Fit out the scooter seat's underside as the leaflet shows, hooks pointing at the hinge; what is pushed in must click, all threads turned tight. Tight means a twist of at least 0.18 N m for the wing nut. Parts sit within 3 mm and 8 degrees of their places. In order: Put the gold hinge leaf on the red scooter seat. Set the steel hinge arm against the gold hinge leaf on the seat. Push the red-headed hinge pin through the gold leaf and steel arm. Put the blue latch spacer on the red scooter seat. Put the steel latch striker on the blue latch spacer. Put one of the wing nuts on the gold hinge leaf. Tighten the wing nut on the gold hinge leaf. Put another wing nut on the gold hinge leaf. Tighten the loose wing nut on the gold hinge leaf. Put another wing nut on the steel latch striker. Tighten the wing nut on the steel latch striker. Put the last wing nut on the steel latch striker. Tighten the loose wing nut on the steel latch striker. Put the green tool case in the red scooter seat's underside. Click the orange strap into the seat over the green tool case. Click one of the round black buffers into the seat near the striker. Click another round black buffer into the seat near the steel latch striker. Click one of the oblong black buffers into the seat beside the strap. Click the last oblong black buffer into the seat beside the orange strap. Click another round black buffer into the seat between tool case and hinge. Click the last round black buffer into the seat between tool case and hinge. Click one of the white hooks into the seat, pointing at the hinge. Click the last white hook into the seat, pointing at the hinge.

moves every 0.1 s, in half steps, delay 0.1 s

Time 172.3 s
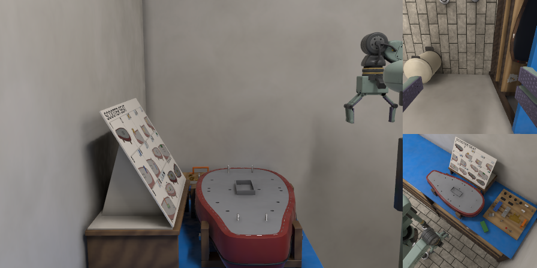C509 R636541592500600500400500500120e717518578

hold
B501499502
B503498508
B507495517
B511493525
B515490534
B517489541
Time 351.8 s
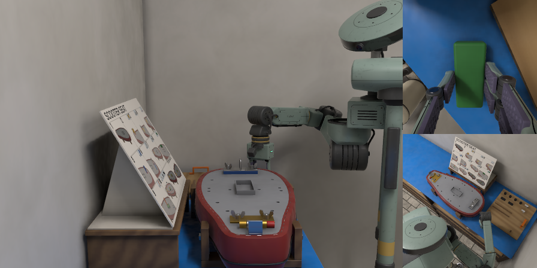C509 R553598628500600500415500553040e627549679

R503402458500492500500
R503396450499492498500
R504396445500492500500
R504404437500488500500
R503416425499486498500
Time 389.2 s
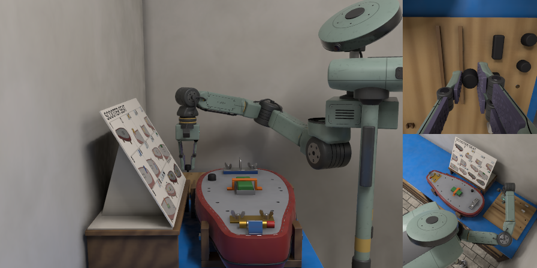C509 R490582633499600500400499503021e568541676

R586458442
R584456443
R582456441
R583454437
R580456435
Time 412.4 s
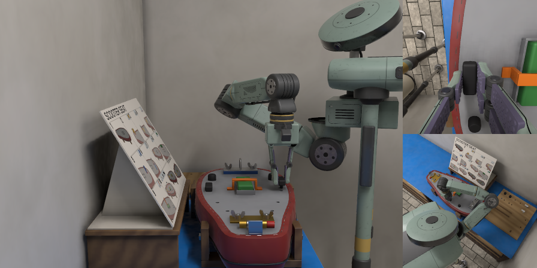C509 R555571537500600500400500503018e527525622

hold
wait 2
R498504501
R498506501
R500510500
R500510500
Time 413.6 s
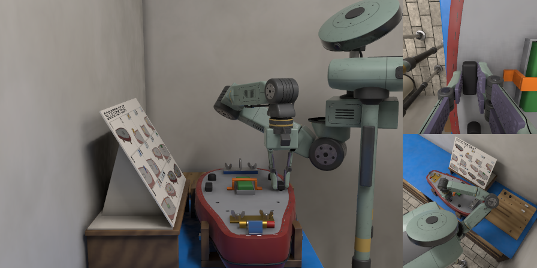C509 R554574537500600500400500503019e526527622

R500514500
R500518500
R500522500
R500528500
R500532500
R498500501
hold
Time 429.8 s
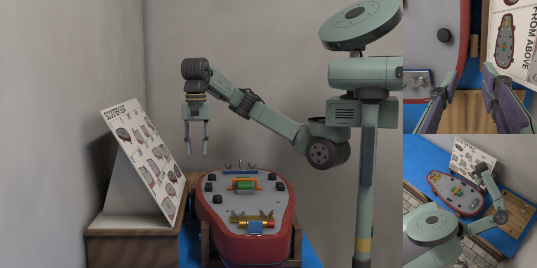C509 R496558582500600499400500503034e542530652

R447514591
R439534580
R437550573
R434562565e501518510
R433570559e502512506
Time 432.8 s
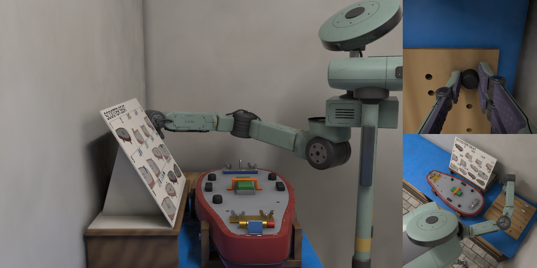C509 R458602623499600500400499502023e541550660

hold
hold
hold
hold
R506476498
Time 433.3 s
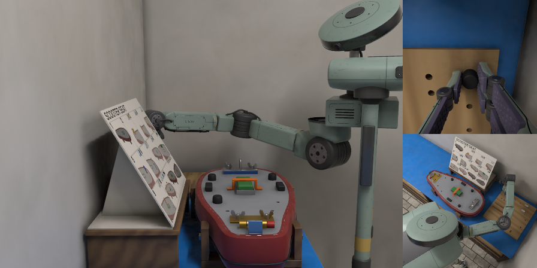C509 R458602623499600500400499502021e541550660

R519452495
R549440483
R577446471
R587444460
R585438453
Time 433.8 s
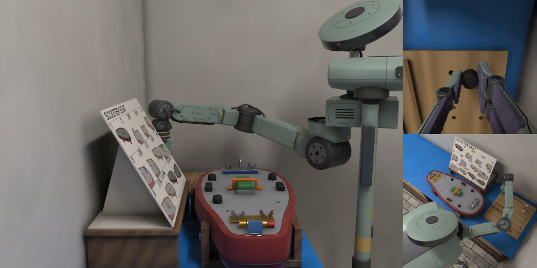C509 R467591620498600501400498502021e546545663

R581436447
R578436444
R575440439
R575444432
R576448426
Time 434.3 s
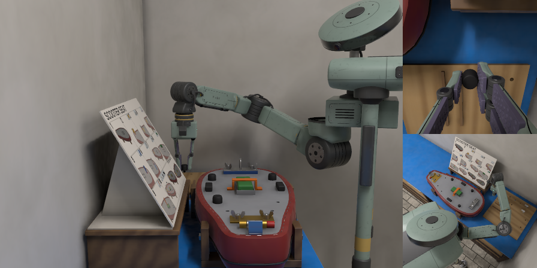C509 R488576607498600501400498502021e554535666

R571452423
R571462417
R571472411
R567480408
R566484404e462484458
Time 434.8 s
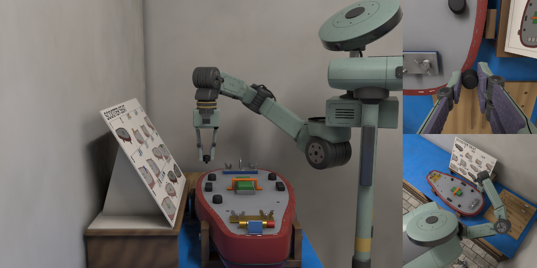C509 R506565587499600501400499503021e554525661

R561488403499498498500e448498454
R559490402e448494444
R556492400e443498434
R556490398e443496424
R554490399e439504417
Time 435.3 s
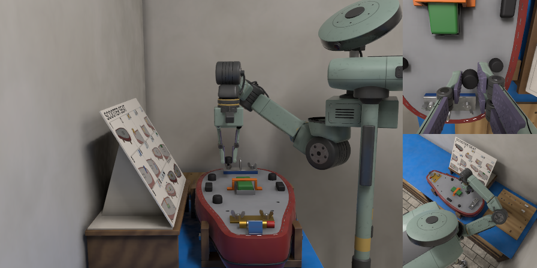C509 R522561562499600501400499502021e542522647

R553490397498500499500e449494410
R551496395e453498403
R549500396e458500395
R546512399498498501500e457514393
R546524399e461522392
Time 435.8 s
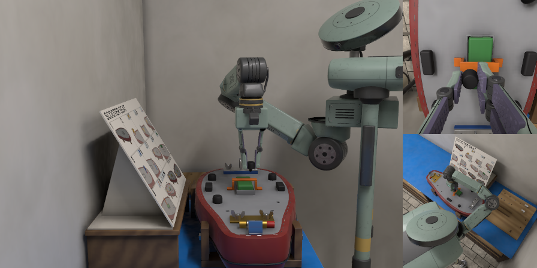C509 R536560536500600501400500502021e529521623

R546536401e475514397
R545540403e486506402
R534538427e486518423
R524536448e482536441
R510524475e486530471
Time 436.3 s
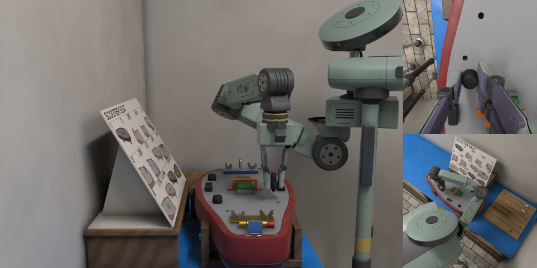C509 R547568512499600501400499501021e523525597

hold
hold
hold
hold
hold
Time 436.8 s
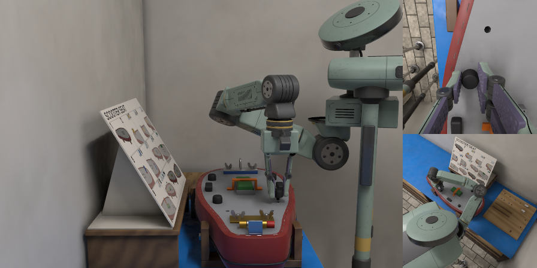C509 R548571509499600500400499501022e521528593

R500500500
R499504498
R499506498
R500510500
R500510500
R500512500
R500510500
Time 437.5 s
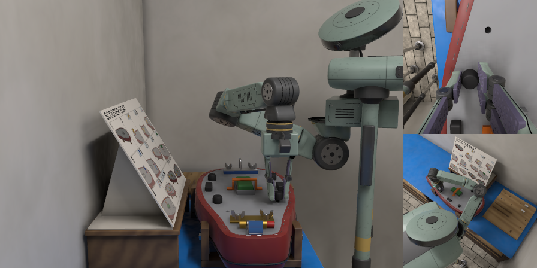C509 R548573508499600500400499501022e521529593

R500510500
R500510500
R500512500
R500516500
R498520501
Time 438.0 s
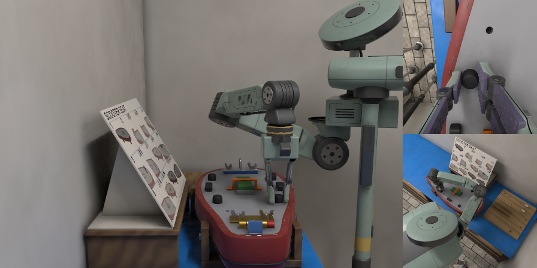C509 R548574508499600500400499501022e521530593

R500522500
R500526500
R500532500
R498502499
hold
hold
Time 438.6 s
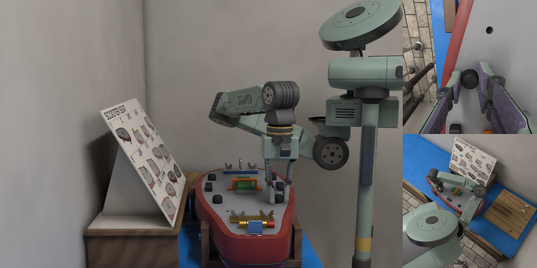C509 R548575508499600500400499501022e521530593

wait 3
R500500500500500500500
R500498500
hold
hold
R500498500500500500512
hold
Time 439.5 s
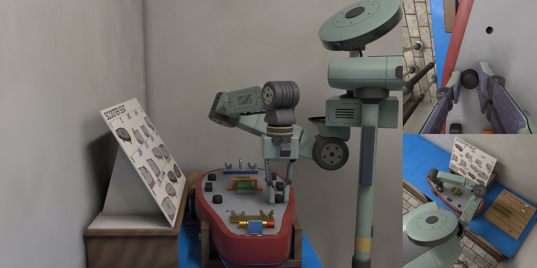C509 R548575508499600500400499501022e521530593

hold
hold
R499486502500500500492
R496462507
R485450529
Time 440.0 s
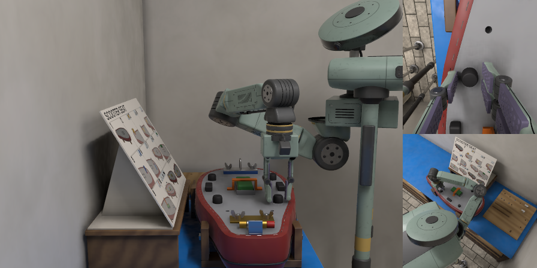C509 R548572509499600500400499501032e521529593

R467458565
R452470593
R449478603
R447484603
R448490601501500498500
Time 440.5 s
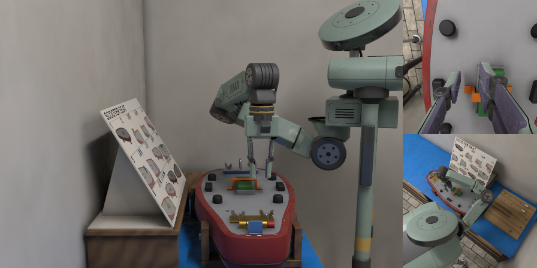C509 R538563528499600500400499501026e522528610

R447496603e528510604
R447498603e540500605
R449500603e554488602
R447500605e552502594
R447500605e556502587
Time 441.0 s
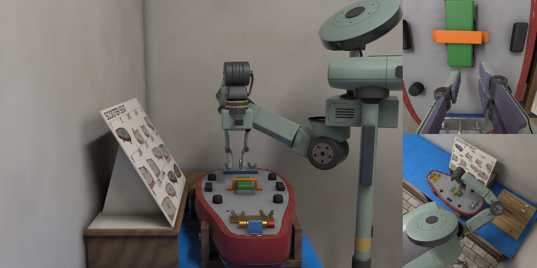C509 R525562554500600500400500501026e530531637

R445500604e558500578
R445500604e565492572
R447498603e562492562
R447504605e556502555
R449512603e556498549
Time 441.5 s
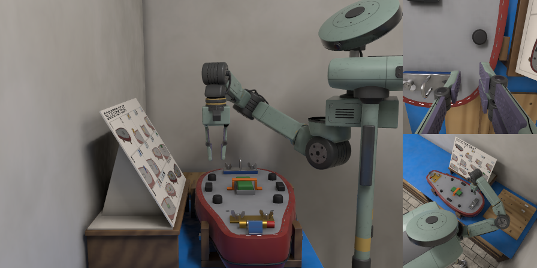C509 R511562581500600500400500501026e545531657

R448522601e549508543
R450526598e537520538
R450532598e538516533
R448534601e540502527
R450532600
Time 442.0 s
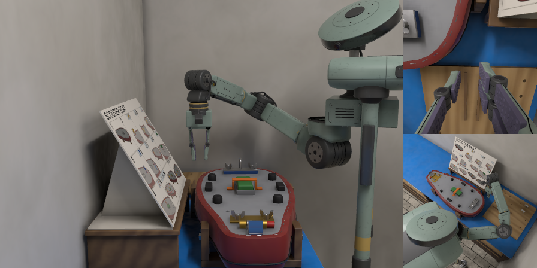C509 R498568606501600500400501501026e557534668

R448530601
R449532596
R450532598e513508511
R451532596e512494505
R450530598e505500503
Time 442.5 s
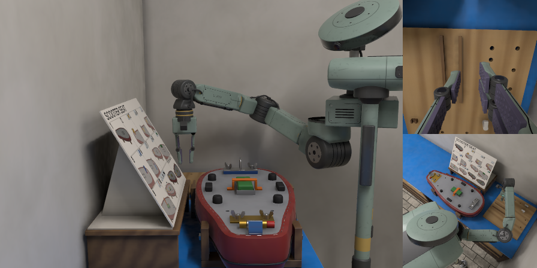C509 R485577632501600500400501501026e562538672

R448532599
R448532599
R449530596
R447530597
R447532597
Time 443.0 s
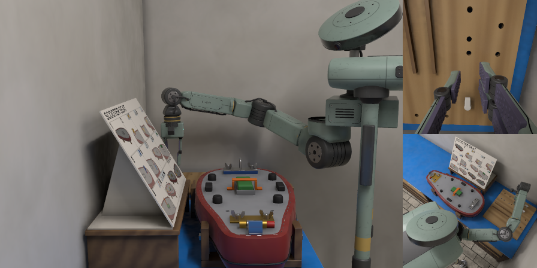C509 R472584658501600500400501501026e560541672

R447532595
R452528585
R460524568
R473516545
R487506520
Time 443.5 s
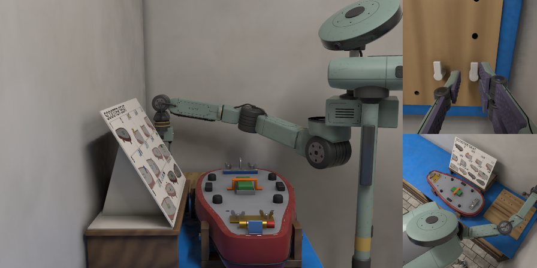C509 R461592680501600499400501501026e549546666

hold
hold
R498500499501502502500
R498500499
R499506498
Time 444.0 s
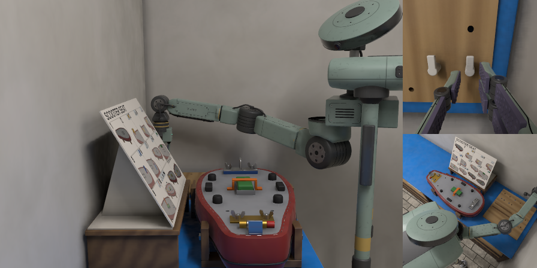C509 R460592681500600500400500501026e547547665

R499520498500502500500
R500532500
R500536500
R500532500
R500524500
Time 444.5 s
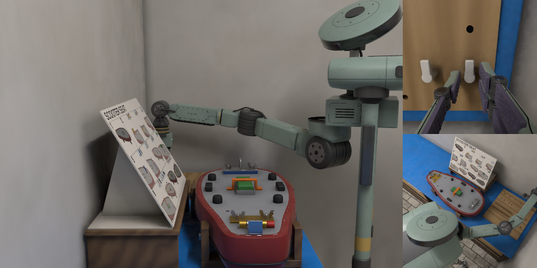C509 R460598681500600500400500502026e548549666

R500516500
hold
hold
R500500500500500500474
hold
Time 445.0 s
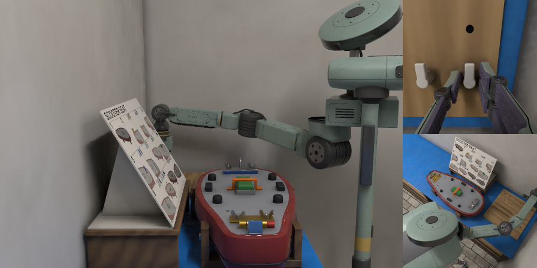C509 R460601681500600500400500502026e548551667

hold
hold
hold
hold
hold
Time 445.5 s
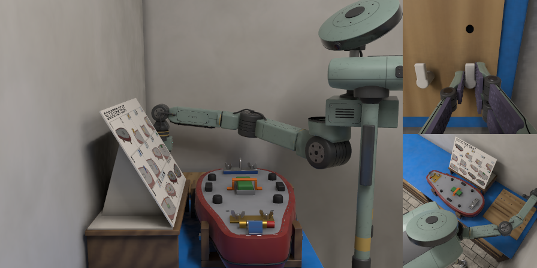C509 R460601681500600500400500502014e548551667

hold
hold
hold
R507476494
R516454483
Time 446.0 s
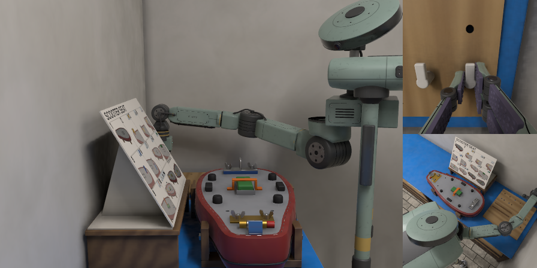C509 R460601681500600500400500502013e548551667

R538446455
R555458427
R560468407
R556466398
R551464395
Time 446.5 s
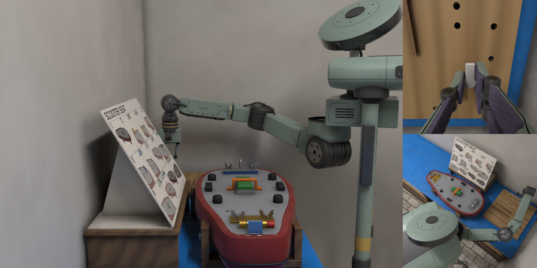C509 R471590665499600501400499502013e559545673

R546464393
R544464393
R540464392
R537462389
R533462392
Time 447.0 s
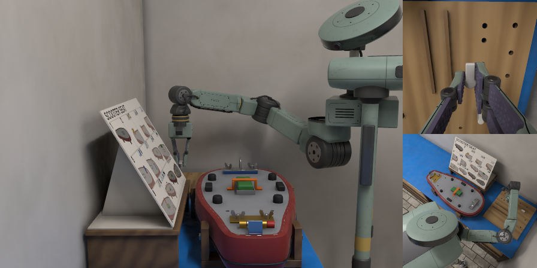C509 R482581638499600501400499502013e564538673

R532462388
R531462390
R531464390
R529464391
R528464389
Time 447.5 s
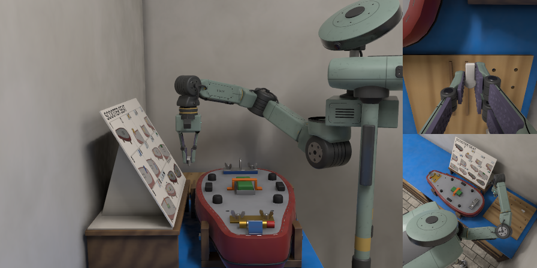C509 R490571610500600501400500502013e559530667

R528464387
R527472385
R526480386e443498449
R526486388e440506446
R525488384
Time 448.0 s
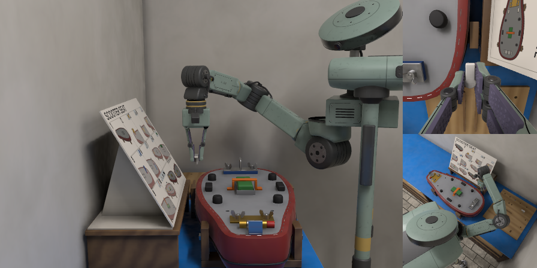C509 R498564581500600500400500502013e549523655

R525492384e446492429
R525494384e441506425
R525498384e445504419
R523500382e454496413
R523500384e453508409
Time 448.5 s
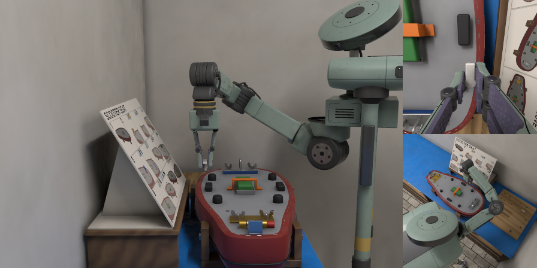C509 R504562551500600501400500502013e534523636

R523502384e456512404
R523502384e468504401
R523502382
R523504384
R524508386
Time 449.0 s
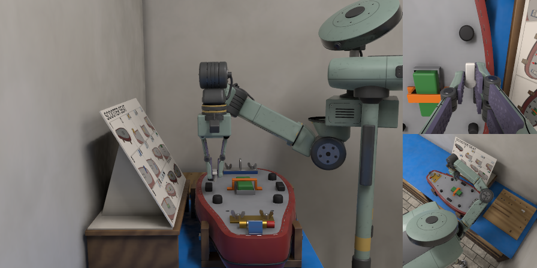C509 R510563521500600501400500503013e525523610

R522516387498502501500
R521526391
R517534415
R511536441
R503522472
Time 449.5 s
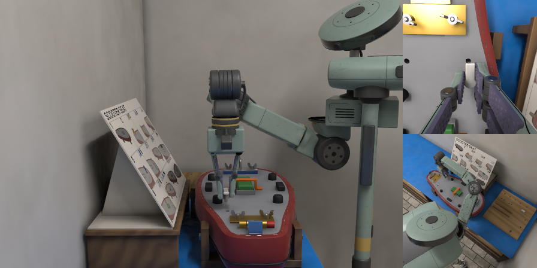C509 R516568495500600501400500503013e524524584

R500510492
hold
hold
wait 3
R500502500
R500506500
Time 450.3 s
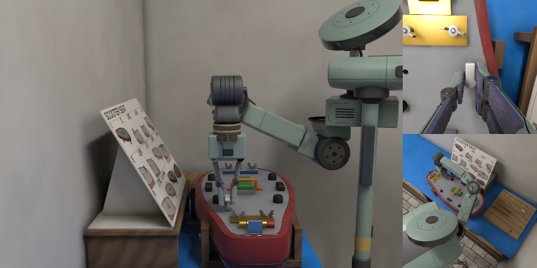C509 R516571493500600500400500503013e524526582

R500510500
R500512500
R500510500
R500510500
R500512500
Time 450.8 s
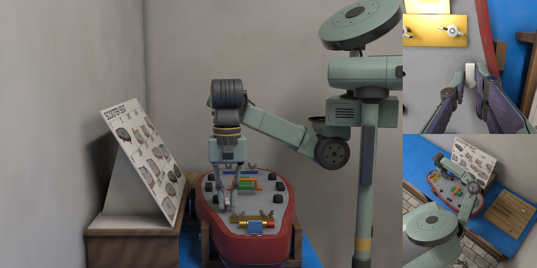C509 R516573493500600500400500503013e523527582

R500512500
R500510500
R500516500
R500520500
R500524500
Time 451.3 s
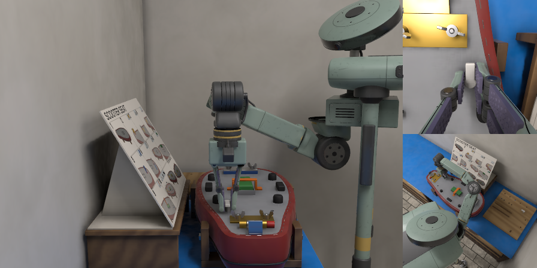C509 R516574493499600500400499503013e523527582

R500528500502500499500
R500532500
R498536501
R498502499500500500500
hold
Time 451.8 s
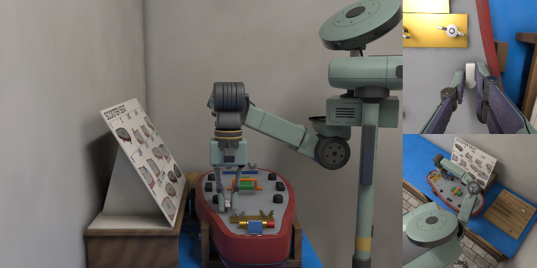C509 R516574493499600500400499503013e523527582

R498500501500500500500
hold
hold
hold
R500500500501500498500
R500498500
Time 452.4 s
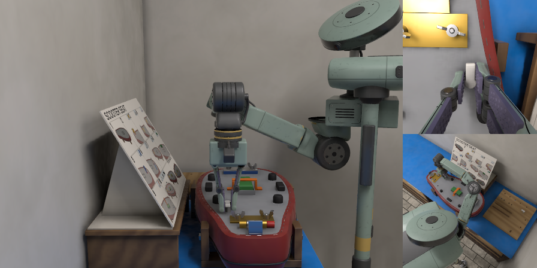C509 R516574493499600500400499503013e523527583

hold
hold
R500498500500500500513
hold
hold
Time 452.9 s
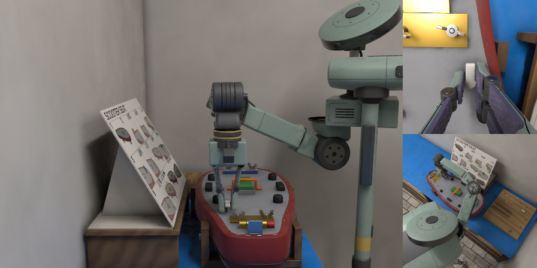C509 R516574493500600500400500503015e523527582

hold
hold
hold
R499486502
R499460502
R495448526
